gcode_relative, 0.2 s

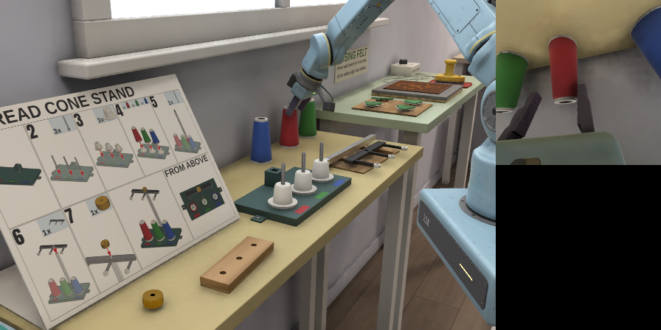R 390 -564 106, 42 -28 -86, 55 84 0, 60. Camera 504 806 420, 0 -95 -32, -100 0 -1

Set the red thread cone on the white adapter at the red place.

G91 G1 X5.0 Y-5.9 Z-12.2 A0.1 B0.0 C0.1 S48.0
